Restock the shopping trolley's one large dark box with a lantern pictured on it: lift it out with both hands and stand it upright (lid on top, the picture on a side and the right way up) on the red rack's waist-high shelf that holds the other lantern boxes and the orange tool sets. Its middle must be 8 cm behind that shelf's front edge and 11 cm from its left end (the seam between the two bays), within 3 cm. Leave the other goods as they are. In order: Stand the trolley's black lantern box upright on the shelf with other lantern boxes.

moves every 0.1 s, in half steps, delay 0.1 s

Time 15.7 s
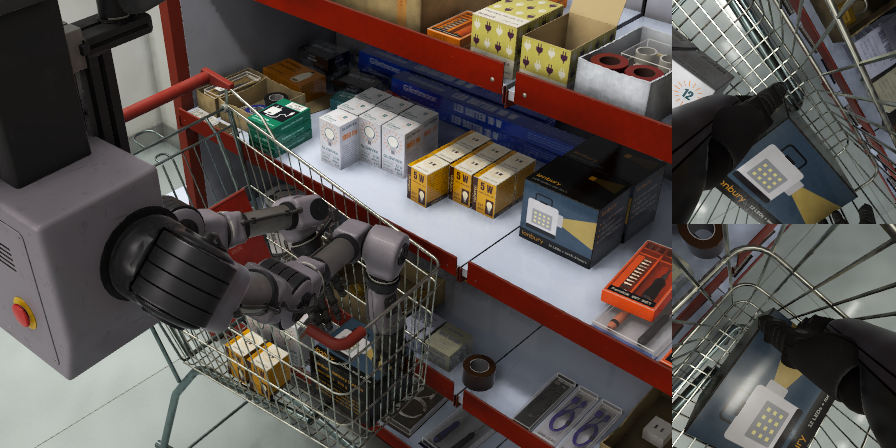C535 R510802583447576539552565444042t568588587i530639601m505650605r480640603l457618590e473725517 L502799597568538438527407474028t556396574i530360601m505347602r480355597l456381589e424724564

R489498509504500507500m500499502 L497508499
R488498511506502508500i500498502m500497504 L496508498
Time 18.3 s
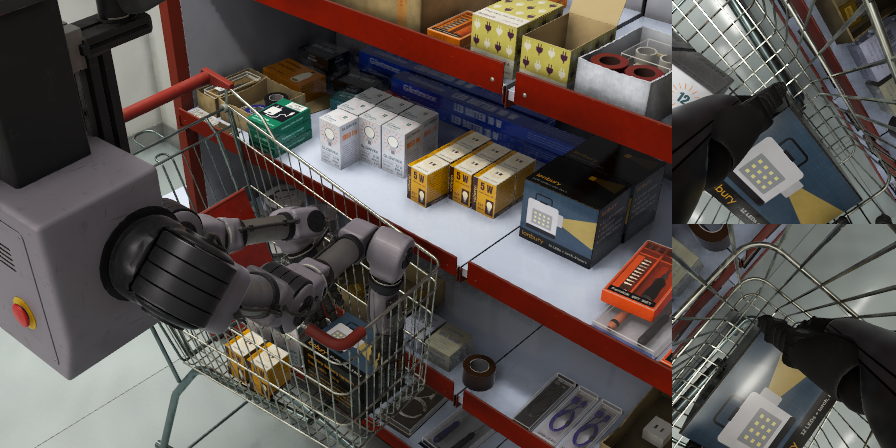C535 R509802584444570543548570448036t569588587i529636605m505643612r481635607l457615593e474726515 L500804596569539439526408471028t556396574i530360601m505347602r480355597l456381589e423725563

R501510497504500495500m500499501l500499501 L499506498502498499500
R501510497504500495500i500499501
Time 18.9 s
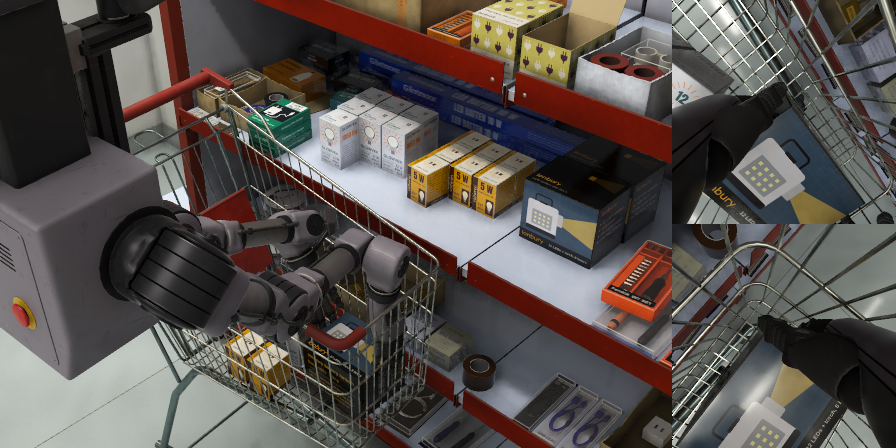C535 R510805584448572546552570451035t569588587i529633607m505643613r481635608l458614594e472728513 L500806596570539440526408470028t556396574i530360601m505347602r480355597l456381589e423725562

R502512499504500495500t498501499i500497502m500496503r500496503l501498502 L498506497
R502512499504500495500t497502499m500495504r501495504
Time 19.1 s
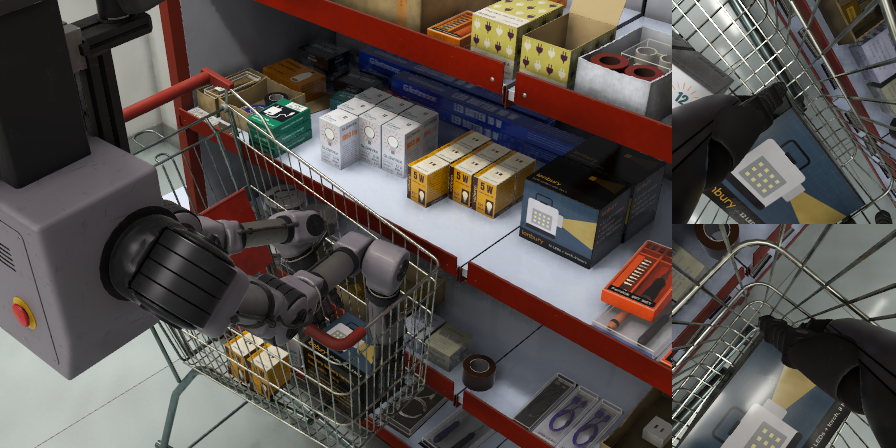C535 R510806584448571547553570452033t568588587i529633608m505641614r481633608l458613595e471729512 L500806596570539440526408470028t556396574i530360601m505347602r480355597l456381589e423725563

R500512500504500495500t501499500m500499501r500499501 L500504500501500497500
R503512501504500495500
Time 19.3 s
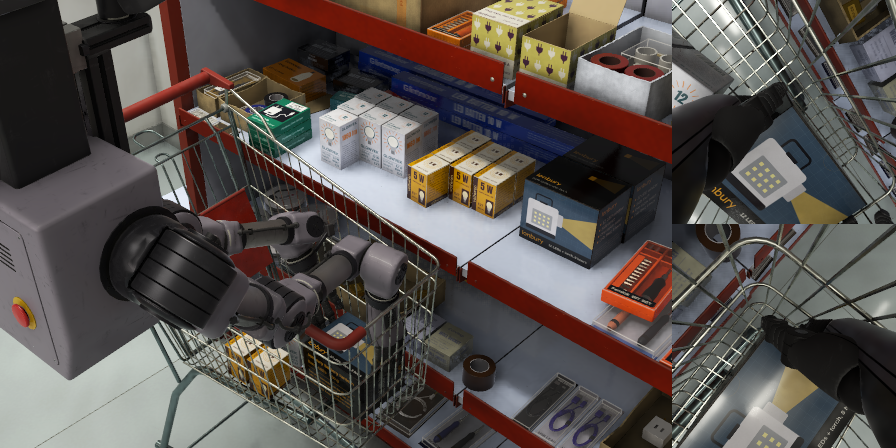C535 R510807584450572548554570453029t566590586i529630609m505638616r482630611l458612596e471730512 L500806595570539440525408470028t556396574i530360601m505347602r480355597l456381589e423725563

R500512500i500499501m500501499r500501500l500499500 L497504499
R500512500503500498500 L497504499
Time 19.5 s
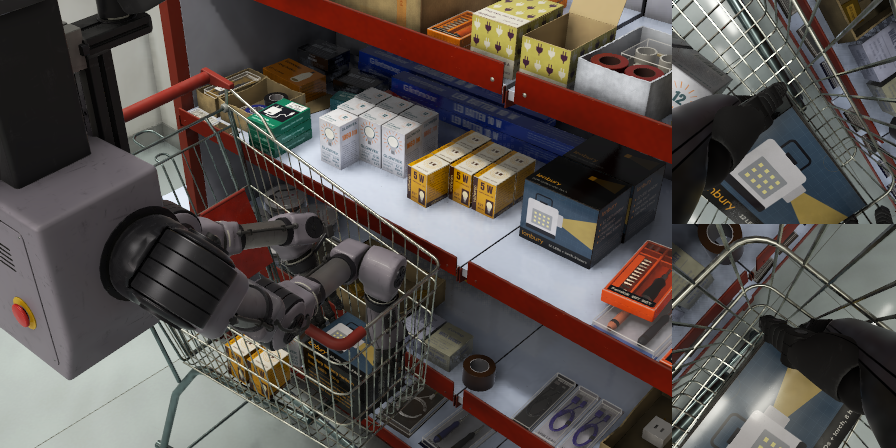C535 R511809584451572549555569454031t568588586i529630609m505639616r481631610l458612596e470731511 L500807595570538440525408470028t556396574i530360601m505347602r480355597l456381589e423725563

R503512501503502498500l500499500 L499506498
R502512499502502496500i500499501m500498501r500498501l500501500
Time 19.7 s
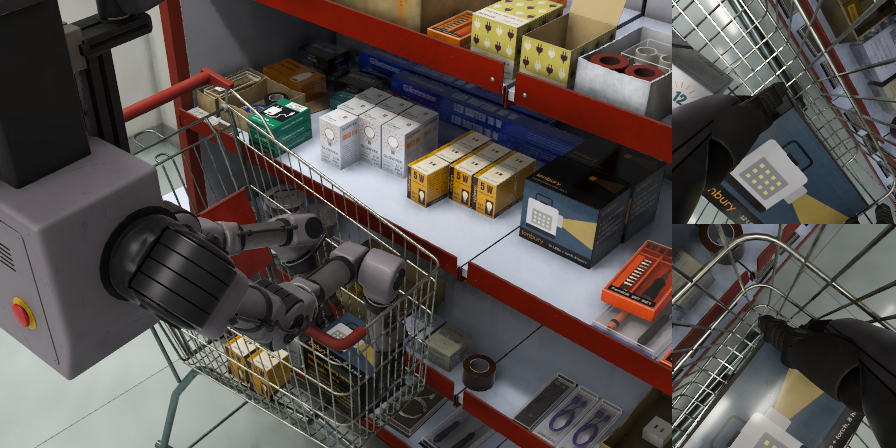C535 R511810584451572550556569455031t568588587i529630610m505639616r481631611l458611596e470731511 L500807595570538440525408470028t556396574i530360601m505347602r480355597l456381589e423726563

R500512500i500499500r500501499l500499501 L500504500
R500512500502500499500t498501499i500499500m500497503r500500499l501497502
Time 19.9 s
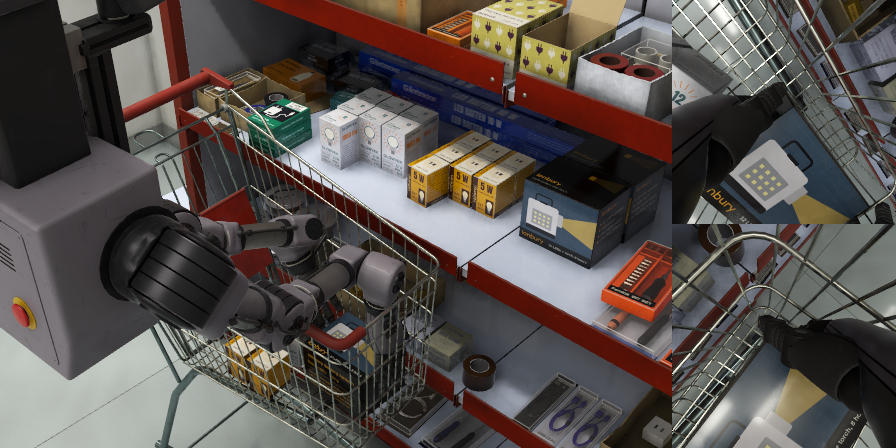C535 R511811584453572551557569455030t568588587i529629610m505637616r482630612l458612596e470731511 L500808595570538440524408470028t556396574i530360601m505347602r480355597l456381589e423725563

R503512501502500499500t496503499i500498501m500495504r500498501 L497504499502500499500
R503512501t496503499i500498502m500495504r500496503l501497502
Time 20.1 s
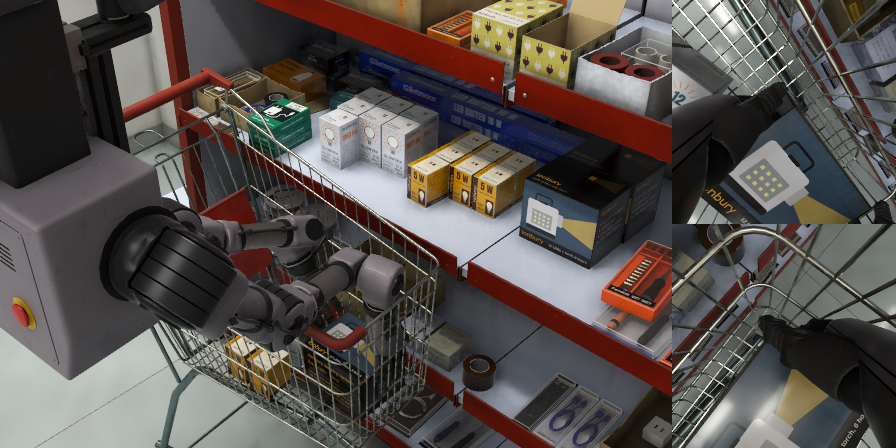C535 R511812584453572551557569455028t567589586i529628610m505636618r481630611l459610597e470731511 L500808595570538440524408470028t556396574i530360601m505347602r480355597l456381589e423725563

R501512502t502499501i500496503m500498501l500500501 L499504498
R501512502i500499501m500502499r500499500l500499501
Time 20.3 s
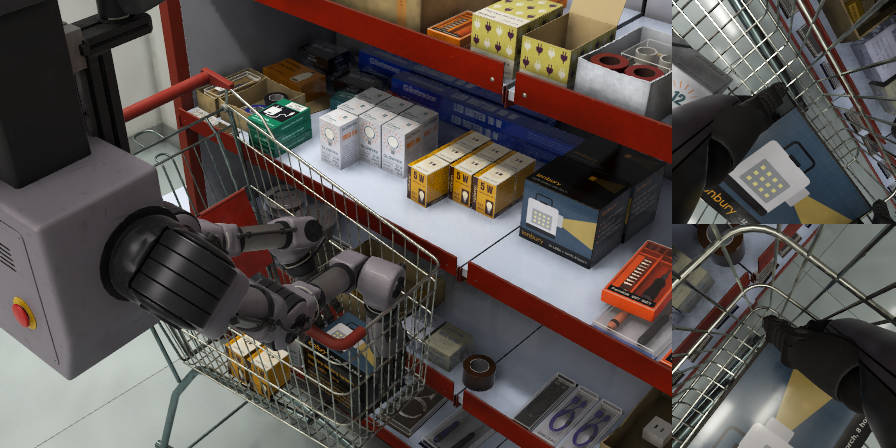C535 R511814584453572551557569455024t565591586i528627612m505633620r482628613l459609597e471731511 L499808595570538440524408469028t556396574i530360601m505347602r480355597l456381589e422726562

R501512502t502499500i500499501m500501499r500499500l500498501
R502512499i500498501m500499501r500499501
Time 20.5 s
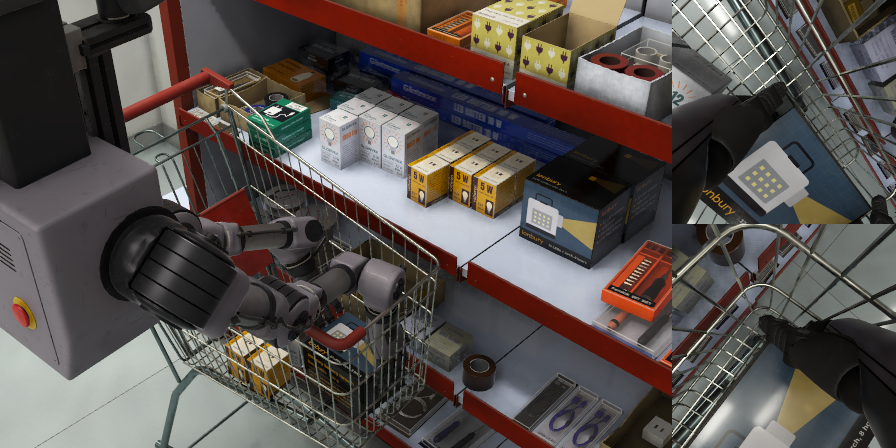C535 R512815584453572551557569455027t568588587i528627612m505635619r482627613l459609598e472730512 L500808595570538440524408469028t556396574i530360601m505347602r480355597l456381589e423725563

R502512499i500496502m500496502r500497502l501497502
R501510502t498501500
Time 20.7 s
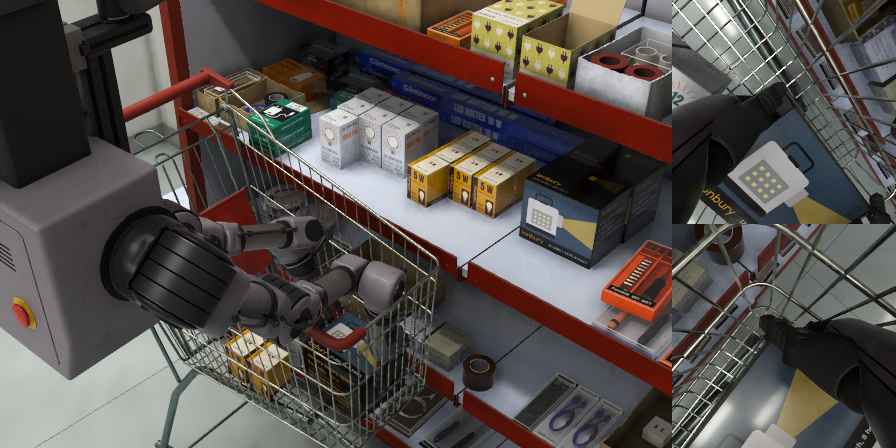C535 R512816584453572551557569455025t568589586i528625613m505634620r482627614l459608598e473729512 L500809595570538440524408469028t556396574i530360601m505347602r480355597l456381589e423725563

Rt497502500i500496502m500497501r500497502l501497502
Rt501499501i500499501m500500499r500499500l500498501 L500500500
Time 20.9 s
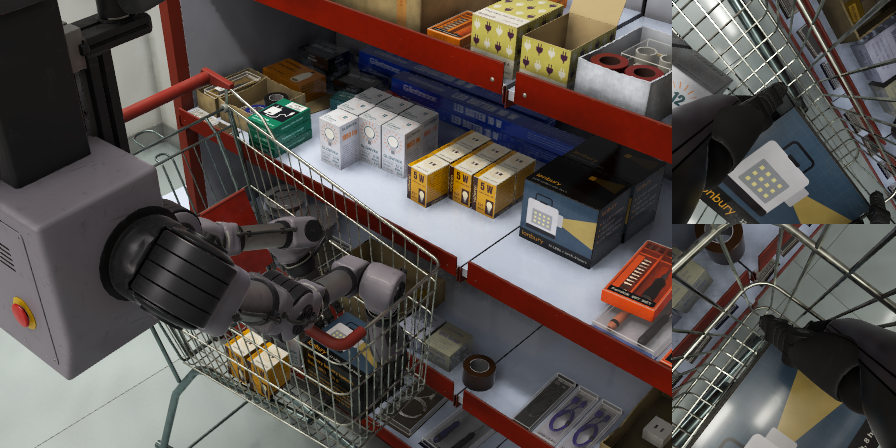C535 R512817584453572551557569455023t567589586i528624613m505631621r482624615l459607599e474728513 L499809595570538440524408469028t556396574i530360601m505347602r480355597l456381589e423725563

Rt502498500i500499501m500500499r500499500
R499502498500500500500t501499500m500501500l500498501
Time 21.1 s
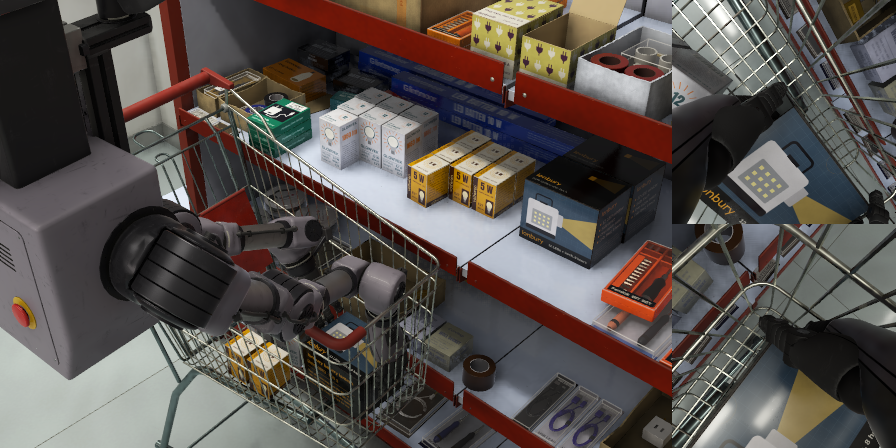C535 R512817584453572551557569455024t568588587i528624614m505631620r482624615l459606599e474728513 L499809595570538440524408469028t556396574i530360601m505347602r480355597l456381589e423725563

Rt501499500m500500501
Ri500498501
R498500501t500500501 L501500497
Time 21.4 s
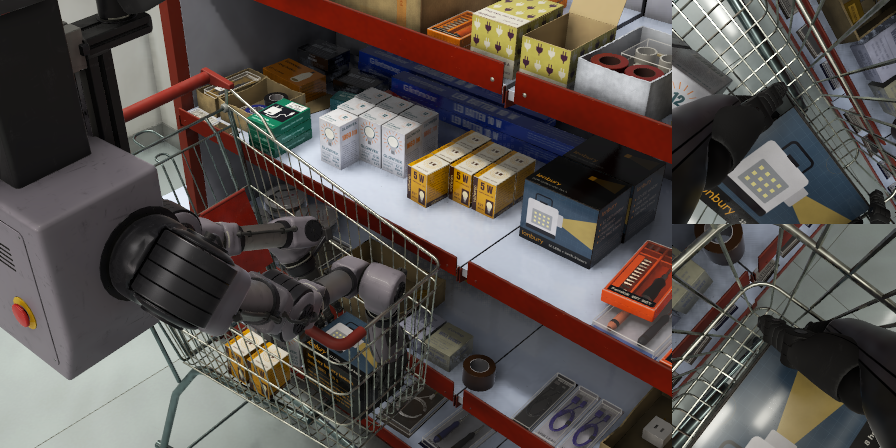C535 R512817584453572551557568455025t569588587i528623614m505632620r482623615l459606600e474728513 L499809595570538440524408469028t556396574i530360601m505347602r480355597l456381589e423725563

R498500504t499500500 L504500495502502499500
R496500508502502499500l500498501 L509500492
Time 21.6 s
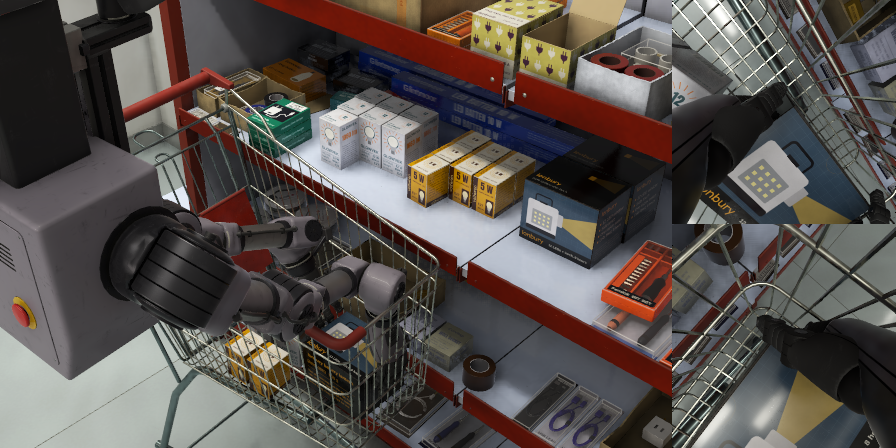C535 R512817584453572551557568455025t570587587i528623614m505631621r482623615l459606600e474728513 L499808595570538440524408469028t556396574i530360601m505347602r480355597l456381589e423725563

R492500510t501499500 L513498491501502497500
R490498514501502502500t501500500 L514498488501502497500
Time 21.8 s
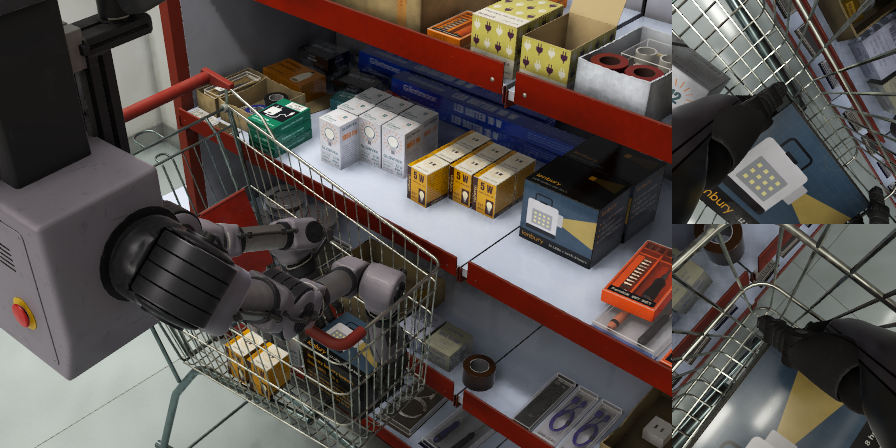C535 R512817584454573551558568455024t568588587i528623614m505631621r482623615l459606599e474727514 L500809594570538440523408468029t556396574i530359600m505347602r480355597l456381589e423725563

R487498516501502502500r500500501 L517498486l499498497
R487498516t499501499m500499500l501496502 L517498486499502496500i500499498l499498497
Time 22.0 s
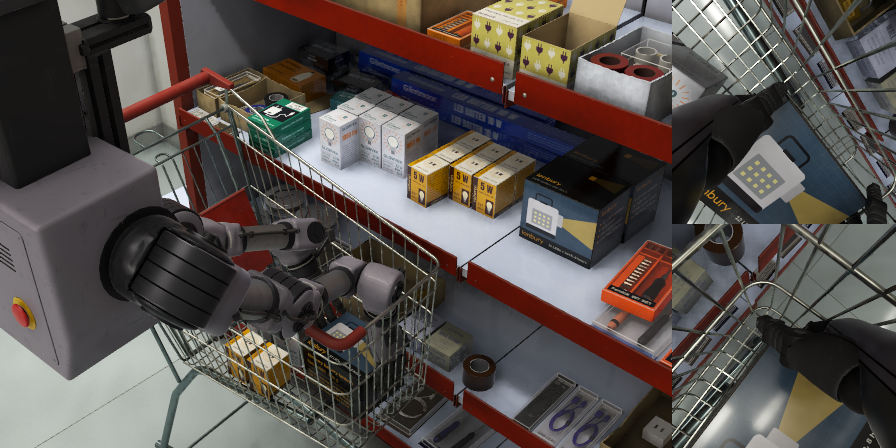C535 R512817585454573551558568454026t570587587i528624613m505632621r482624614l459607599e474727514 L501809594570539440523408468030t556396574i530357598m505346601r480355597l456380588e424724563

R489496512i500496502r500498502 L513494491i500499498l500498497
R492488513502502503500i499494503r500496502l501494503 L510488493494500494500m500502502r500501502
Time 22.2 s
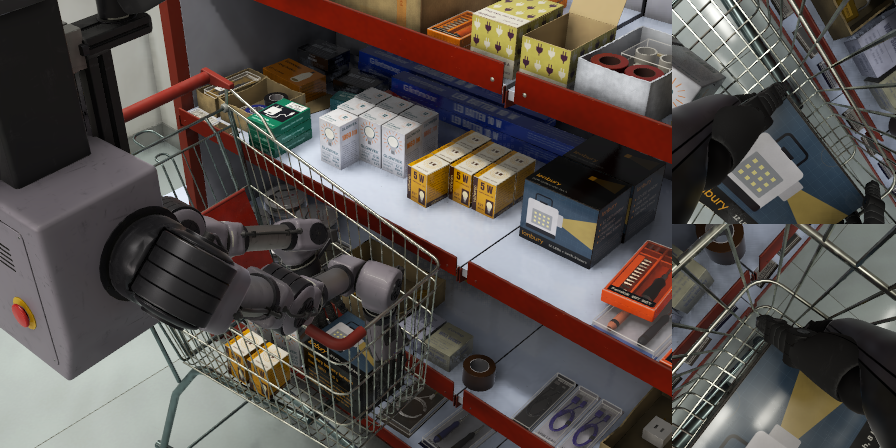C535 R511817585454573550558567454027t569588587i528626612m505633620r482626614l459608598e474726515 L502809593569540440523409466031t556396574i530356597m505345600r480354596l456378586e425723563

R497476517503502505500m500497502l501493504 L512476499i500500499m500503503l500499498
R500460522506502508500i499493504m500497502r500496502 L514460507491502494500i500503502m500503504r500503504l500500498
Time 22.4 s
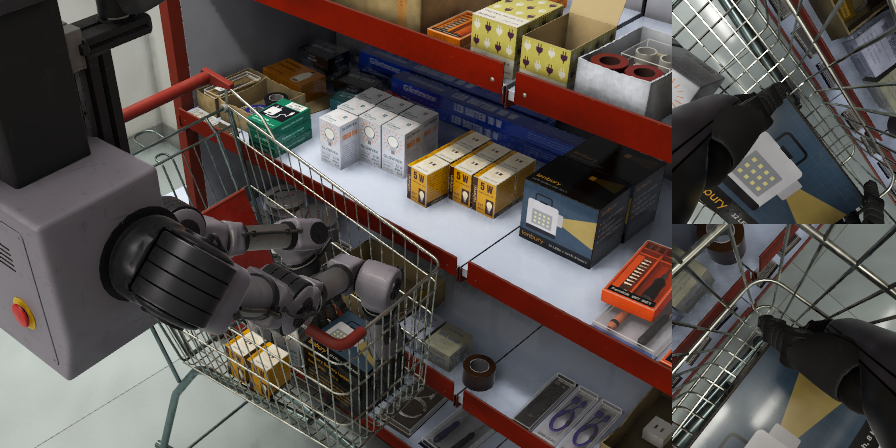C535 R511817585454573550558567454026t569588586i528626612m505633619r482626614l459608598e474726515 L502808593569540439523409467031t556396574i530356596m505345599r480353595l456378585e425723563

R503444522505502511500m500497502r500496502l502493504 L515444512488502493500i500501499l500500498
R504428524506502513500i499493504m500496502r500495503l502493504 L514428514487502492500t499500500i500503501m500504505l501503501
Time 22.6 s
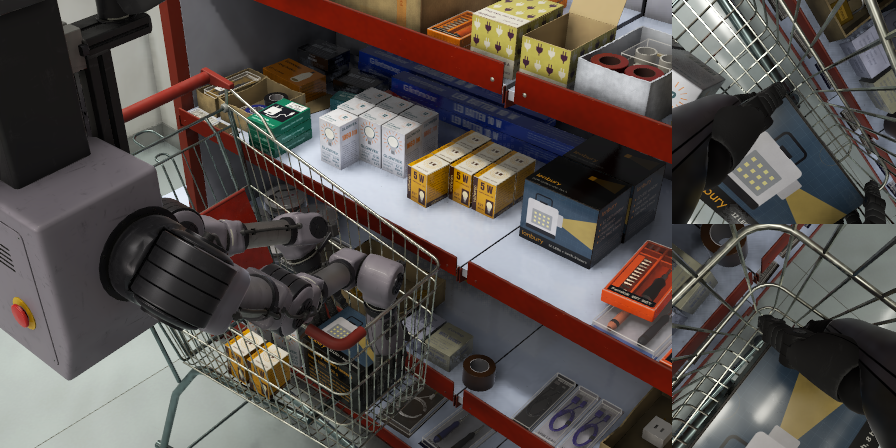C535 R512813586453572551556569454026t569588586i528625612m505632620r482625614l459607598e474727515 L502805595569539439523408468031t556396574i530356596m505345599r480353595l456377585e425724563

R505408526510502515500 L511410517486502490500i500500497r500504504l500500497
R503396522511502517500i499493504l501493503 L508398516486502490500
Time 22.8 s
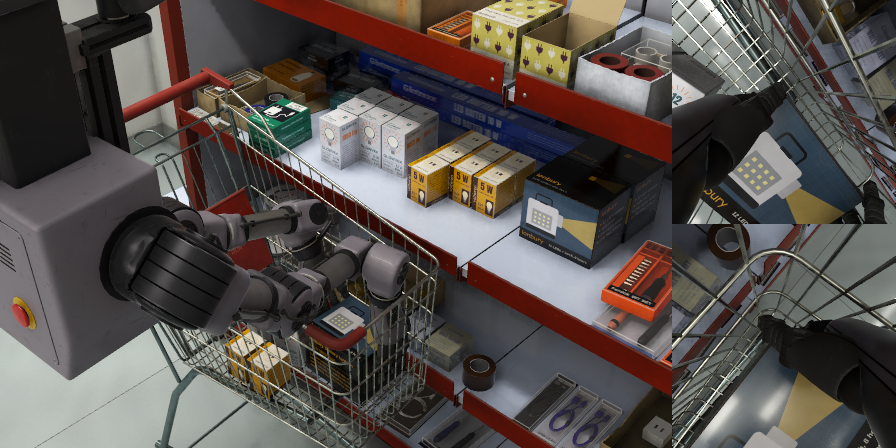C535 R513806588452570552554571454025t569588586i528624613m505632620r482624615l459606599e473727514 L503798597569536437522407470032t556396574i531355595m505344599r480353595l456377585e424725563

R501390519514500517500l501494503 L506390513488502489500m500505506r501505505l500500498
R499386513517498515500 L503388508488502486500i500501501m500507508l500499499
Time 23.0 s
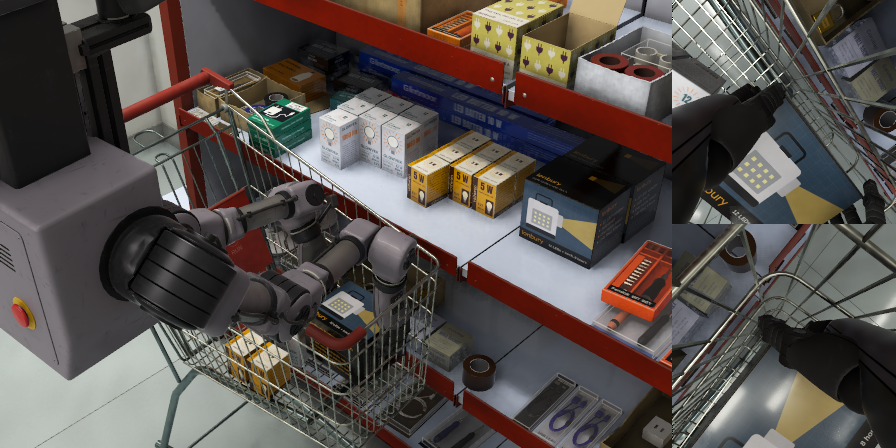C535 R514796590449567554550574456024t569588586i528623614m505631620r482624615l460604600e473728513 L503788600569533436520406473032t555396574i531355593m505343598r480352594l456378582e422726563

R498386504521498513500r500496502l501497502 L498388501492500484500i500501502l500500502
R495386496521496510500 L496388493495500482500i500501503m500508509r501507508l500501503
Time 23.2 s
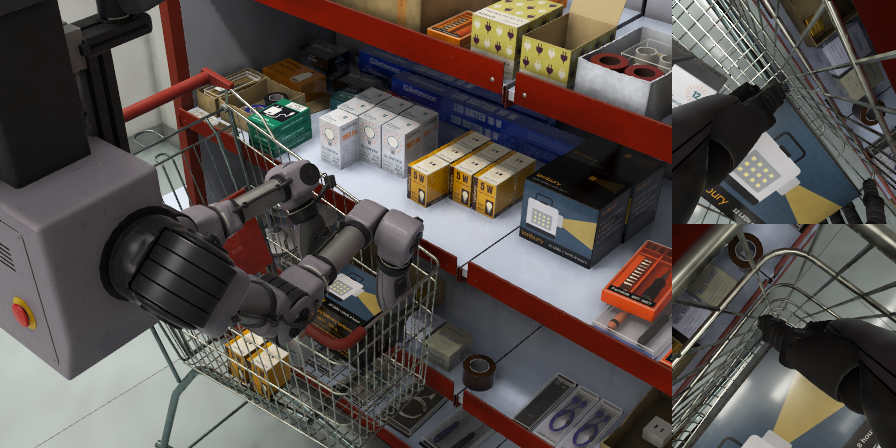C535 R514784590446562557547578460024t569588586i528623614m505631620r482624615l460602601e472729512 L502777602570531435518405474032t555396574i531355592m505343597r480352593l456377582e421727562

R493388490524496508500m500496502l500499501 L494388484499502477500i500502503m500509510r501507509
R494390484527496504500 L494390480501502476500r501507509l500501502
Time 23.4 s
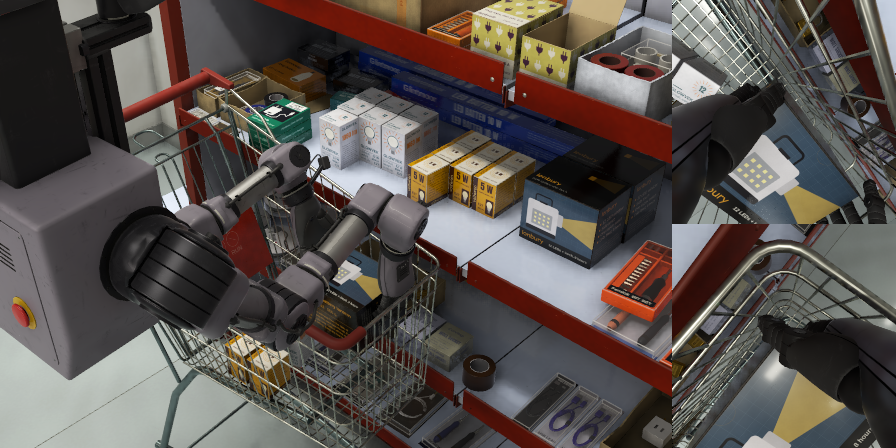C535 R514773590445557561546582465024t569588586i528622614m505632620r482623615l460602602e471731511 L501765602571528436514404474032t555396574i531355593m505343598r480353594l456377583e419730561

R494388480529496500500l500501500 L494388473504504473500i500502503m500509511r501506508
R494390477531496496500m500495503 L496390469506504469500m500509511r501506507
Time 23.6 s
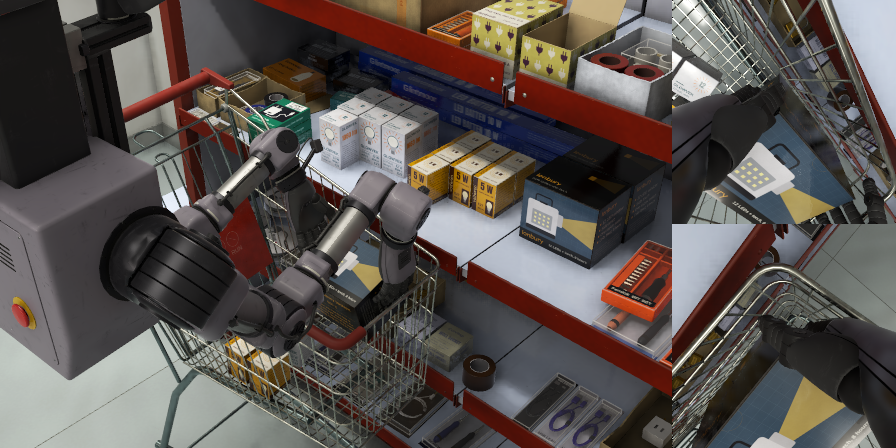C535 R515761588444552565546584472024t569588586i528622614m505632620r482624615l460602602e470733509 L500755601573525436508404472031t555396574i530356594m505344598r480353595l456378585e418732558

R495392474532496493500l500501499 L499392469509506467500m500511512r501505506
R498392475534496489500m500494504l500502498 L503392469513508465500i500502503r501506507
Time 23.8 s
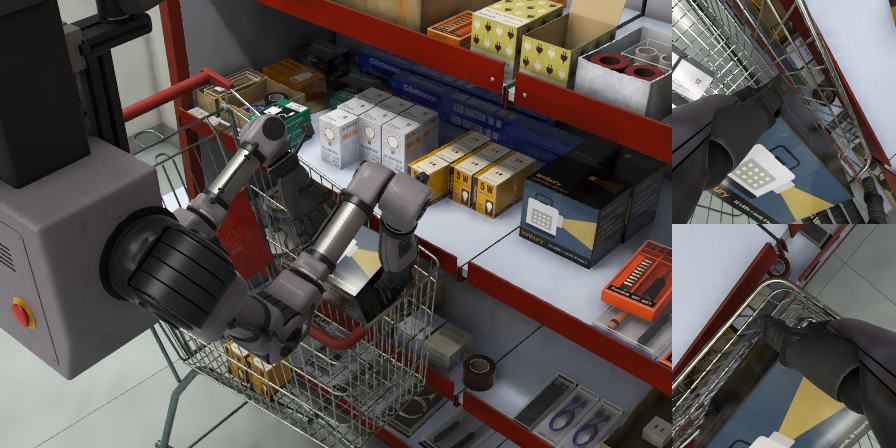C535 R515750585445547569549585481025t569588586i528622614m505633619r482624615l460603602e469735507 L498744598574522436500405468031t555396574i530356595m505344599r480354596l456378585e417734555

R504394481536498485500 L511396473516510463500i500501501m500511512r501505506
R510400486535500481500m500493504r500495502 L519402478518514462500i500501502m500511511r501506506
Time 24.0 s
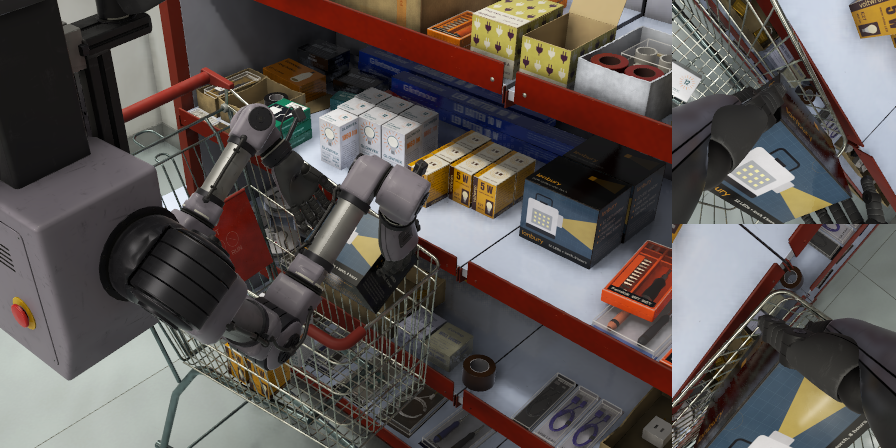C535 R515739582447543573553584489025t569588586i528623614m505633619r482624615l460603601e468736505 L497733596575519436491408462031t555396574i530357596m505345600r480355597l456378585e418734553

R516414492534504479500m500492505 L527414482519516461500i500502502
R521428498533504478500 L533428488520516462500m500512512
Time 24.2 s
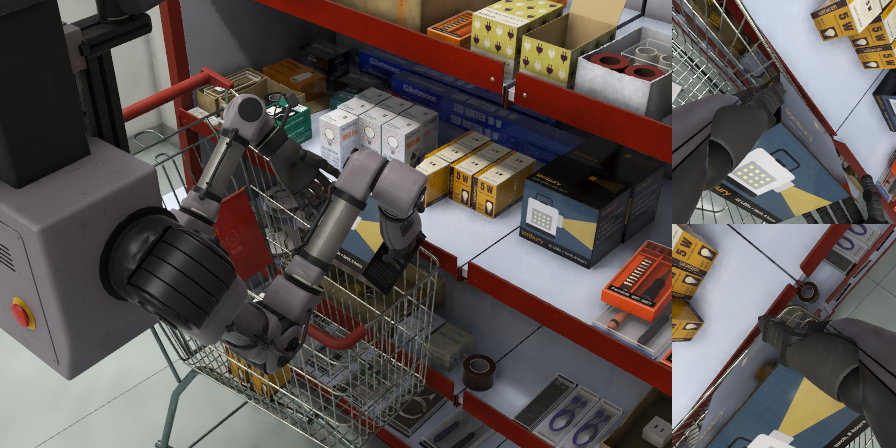C535 R517729579451539578560580498025t569588586i528623614m505633619r482624615l460604600e468737505 L498723594574516435480413456031t555396574i530357596m505345600r480355598l456378585e419733552

R526442502532506476500m500491505r500495503 L540444492520516462500i500501501
R531454506531506474500m500490505 L547456495520516462500i500501502
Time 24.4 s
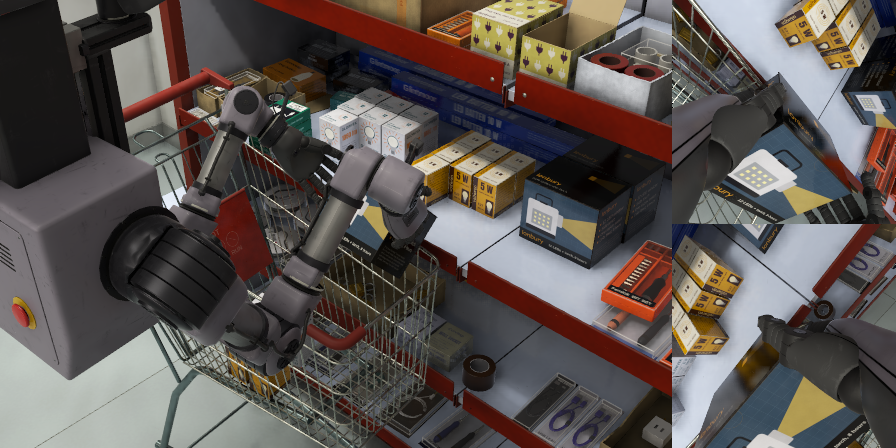C535 R520721578457535583567574504025t569588586i528623614m505633620r482623615l460605600e468737504 L501716594573514433469420449030t555396574i530358597m505346601r480356599l456378585e421732552

R536468510531506474500 L553472496519516463500i500500501m500512511
R539482512530508473500i500495503m500490505 L558484497519516463500m500512512r501504503
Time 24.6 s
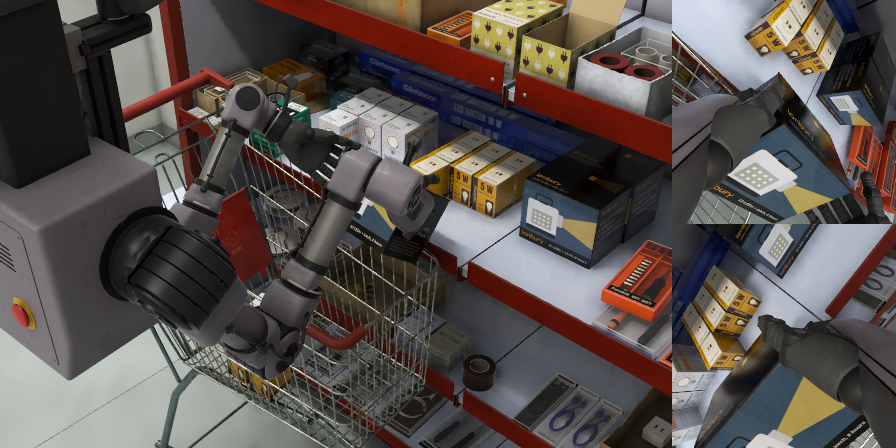C535 R524716578463531587575566508025t569588586i528622614m505633620r482623615l460605600e468738503 L504712594572512431458428444030t555396574i530357597m505346601r480356599l456378585e422731553

R541496511529508471500m500490505 L561500498519516463500
R542506513527508472500m500489505 L560510496520514462500
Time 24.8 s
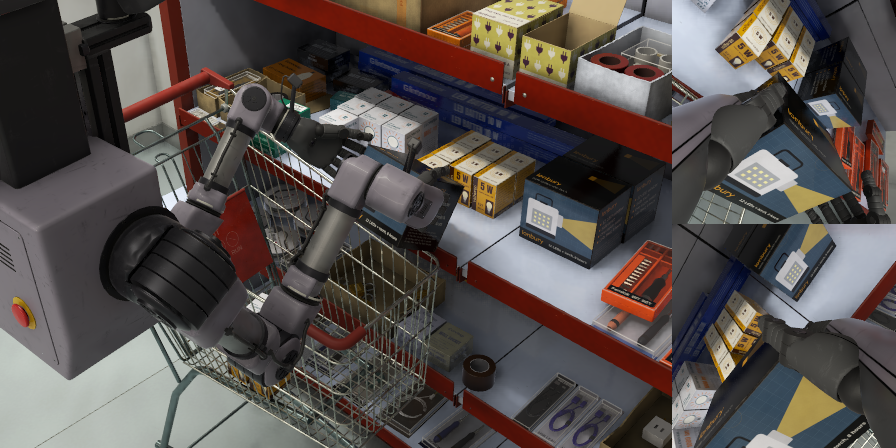C535 R529714579470527591582556511025t569588586i528622614m505633620r482623615l460605600e468740500 L509710595570510429449439440030t555396574i530357597m505346601r480357599l456378585e422730553

R543516514527508472500 L562520495520512462500i500502502m500513513r501506505
R542524515526510471500i500496502 L562528492519510463500r501505505
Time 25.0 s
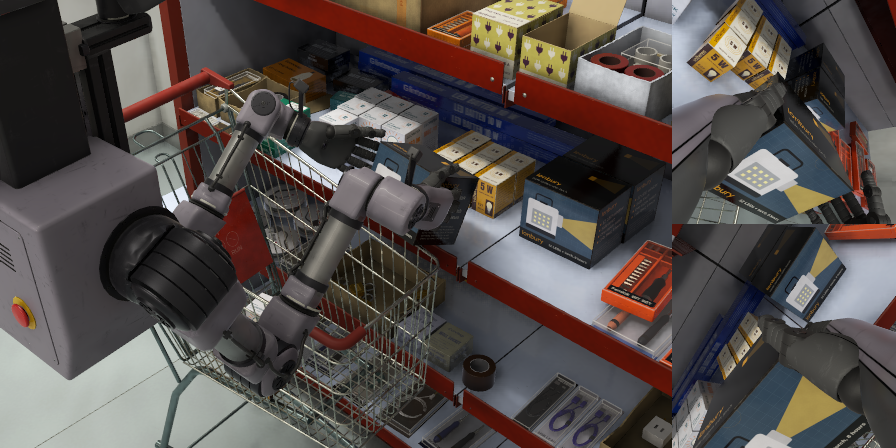C535 R534715579476523594588546511024t569588586i528622615m505632620r482623615l460605600e467742497 L515712596569509428440450437030t555396574i530357597m505345600r480357598l456378585e423730553

R539530515525510469500m500489506 L561536490520510465500i500501501
R534534515523512470500r500496502 L556540487518508466500m500513513r500503504
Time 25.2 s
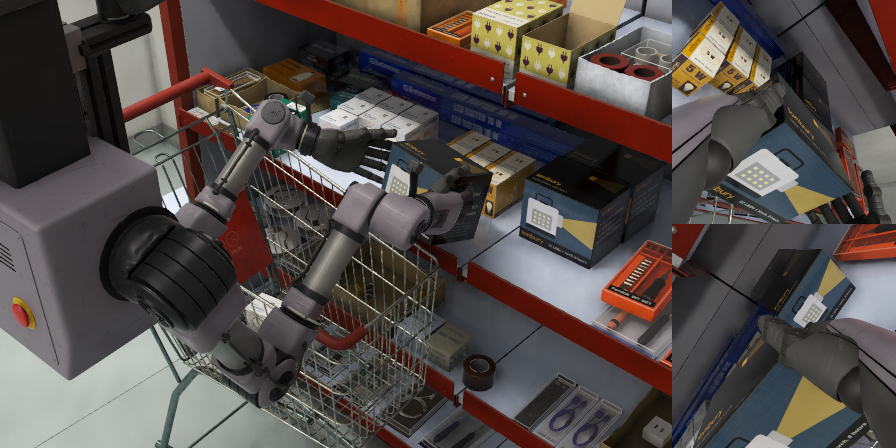C535 R539717580483518597593534510024t569588586i528622614m505632620r482623615l460605600e466744493 L521715596568507427434463434030t555396574i530357597m505346601r480358599l456378585e423730553

R534540515523512470500 L554544483518504466500i500501500
R530544516522512471500 L553546482517502467500r501504505
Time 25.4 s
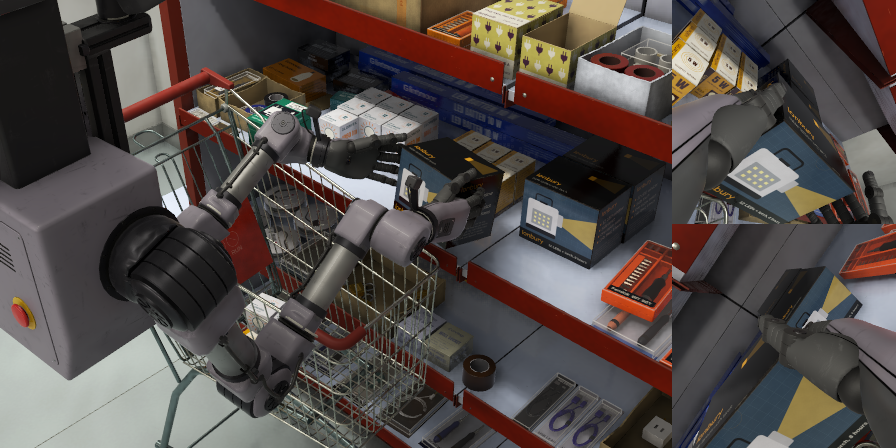C535 R544720581490513599597523507024t569588586i528622614m505632620r482623615l460605600e464746490 L525719596569506428431475432030t555396574i530357597m505346601r480357599l456378585e423730553

R524542515519512475500m500488506r500496503 L546544479516502470500m500514514r501504504
R518536517517508479500 L538536482513500477500r500503504
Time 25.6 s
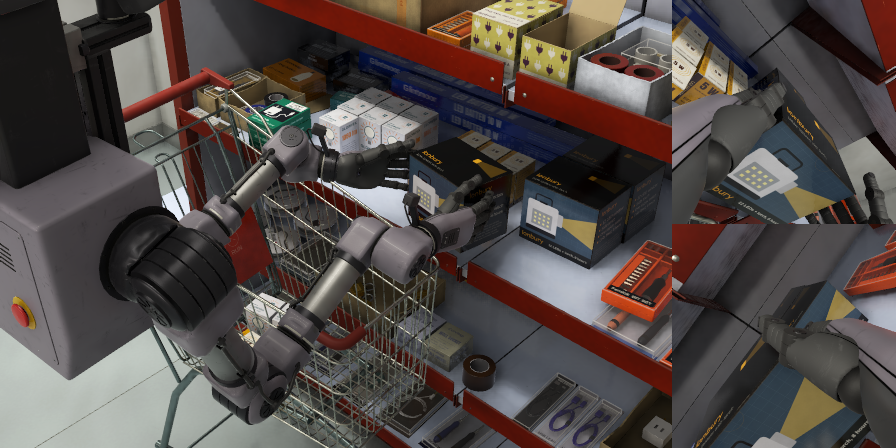C535 R548724581497508600599511502024t569588586i528623614m505632620r482623615l460605600e463747488 L530724596571504429430488430030t555396574i530357596m505346601r480357599l456378585e423730553

R512524518514504486500 L528526484508498483500i500500501r500503503
R507514514509500492500m500488506 L519516482504502488500
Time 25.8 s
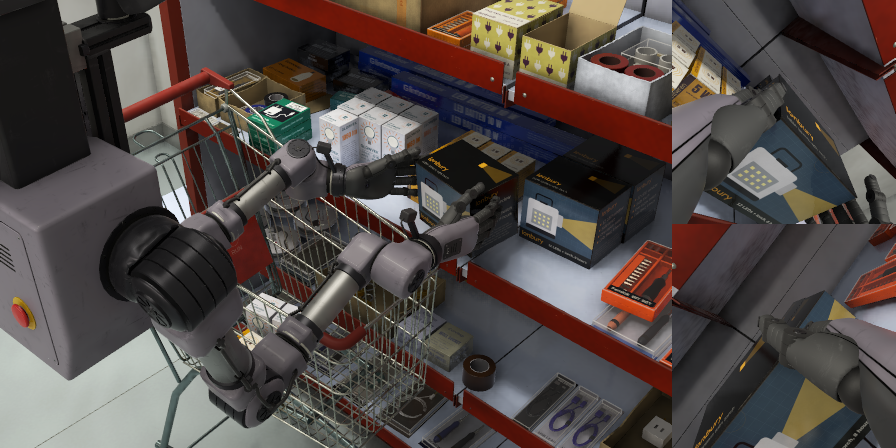C535 R550728582502503600600503498024t569588586i528623614m505632620r482624615l460605600e462747487 L534729595573502432432497427030t555396574i530357596m505346601r480356599l456378585e423730553

R503506512505498497500m500488506 L513506484503506493500m500514513r500502502
Li500502502
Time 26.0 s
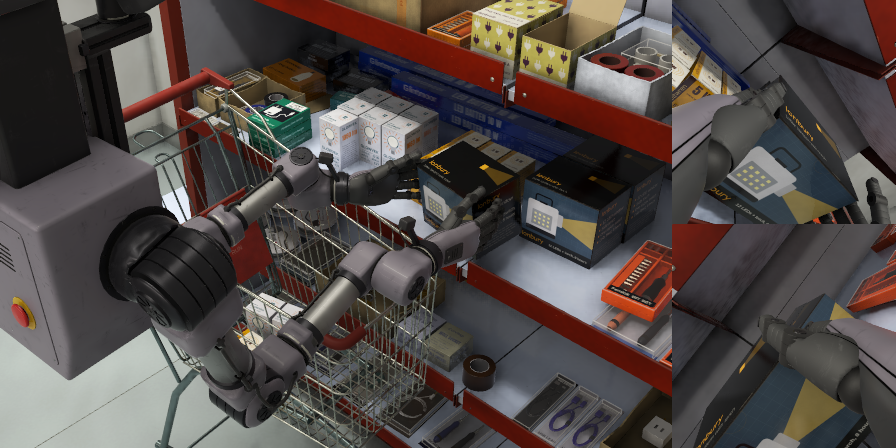C535 R551730583504500600600500496024t569588586i528623614m505631620r482624615l460605600e462747487 L535731595575501434434501425030t555396574i530356596m505346601r480356598l456378585e423730552

Rm500488506 Lr500502503
Rr500494503
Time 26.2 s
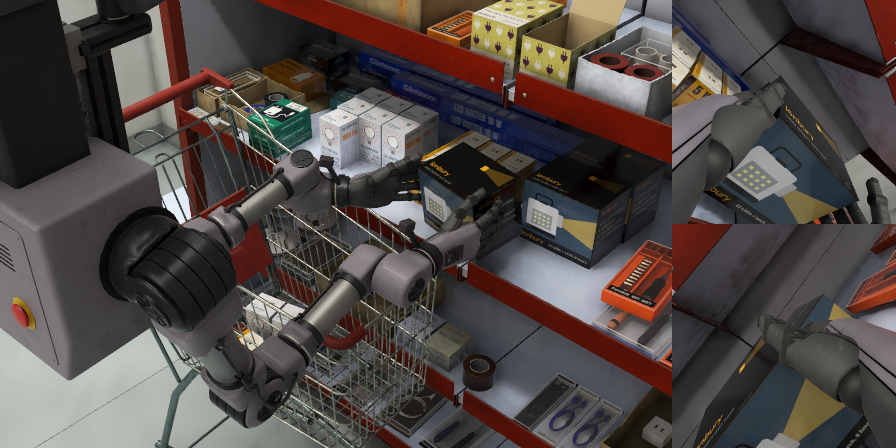C535 R551731583505499600600500495024t569588586i528623614m505631620r482624615l460605600e462747487 L535731595576501434434502425030t555396574i530357597m505346601r480356598l456378585e423730552

Lm500514514r500502502 B500498501
Lr500501502 B498491504
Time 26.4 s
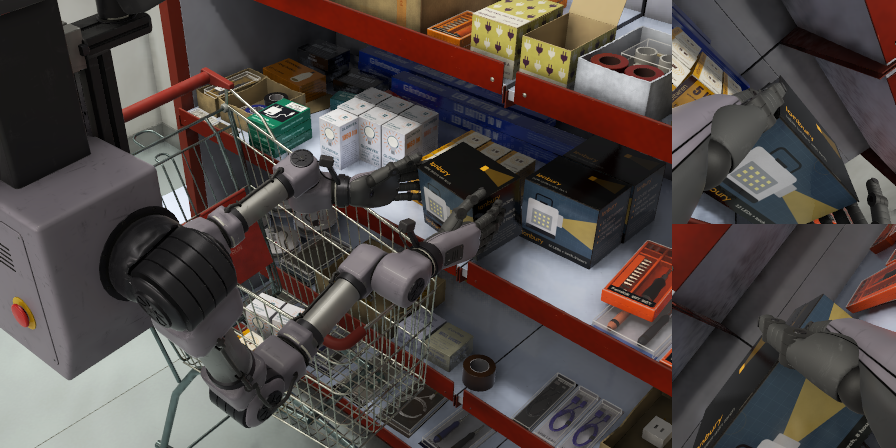C535 R551731583505499600600500495024t569588586i528622614m505631621r482624615l460605600e462747487 L535731595576501435435501424029t555396574i530357597m505346602r480356599l456378585e423730552

B496479508
Ri500497502 Lm500514513 B495466513
